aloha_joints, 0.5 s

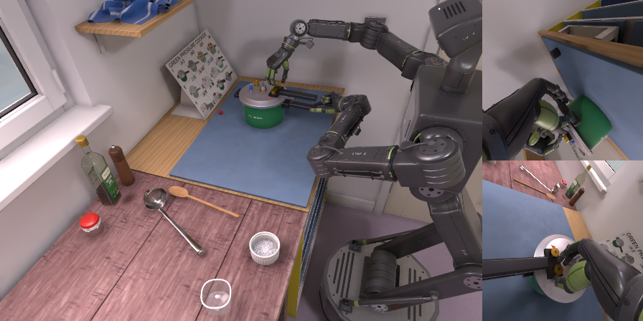R joints 97 53 -89 72 111 -66 -32, 586 -294 192, 0 0 -100, 65 76 -1, 29, tips 15 24 124, 23 69 125, 6 69 125, -10 41 66, -21 39 60. L joints 62 -13 -90 95 1 -74 -19, 419 -254 114, 95 2 -30, 7 96 27, 23, tips 15 -27 124, 24 -64 125, 6 -67 125, -10 -43 56, -22 -42 51. Torso joints 446. Base. Camera 230 899 877, 32 -67 -67, -93 -37 -7
[1.086, -0.233, -1.578, 1.663, 0.009, -1.293, -0.324, 0.24, 0.015, -0.027, 0.124, 0.024, -0.064, 0.125, 0.006, -0.067, 0.125, -0.010, -0.043, 0.056, -0.022, -0.042, 0.051, 1.698, 0.918, -1.557, 1.263, 1.934, -1.147, -0.562, 0.31, 0.015, 0.024, 0.124, 0.023, 0.069, 0.125, 0.006, 0.069, 0.125, -0.010, 0.041, 0.066, -0.021, 0.039, 0.060, 0.446, 0.000, 0.000, 0.000]

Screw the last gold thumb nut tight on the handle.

[1.085, -0.234, -1.577, 1.665, 0.008, -1.296, -0.324, 0.08, 0.013, -0.035, 0.122, 0.023, -0.062, 0.124, 0.006, -0.059, 0.122, -0.010, -0.043, 0.055, -0.022, -0.042, 0.050, 1.634, 0.604, -1.425, 0.641, 2.104, -1.702, -1.504, 0.31, 0.015, 0.025, 0.124, 0.023, 0.068, 0.125, 0.006, 0.069, 0.125, -0.010, 0.040, 0.065, -0.021, 0.039, 0.060, 0.446, 0.000, 0.000, 0.000]
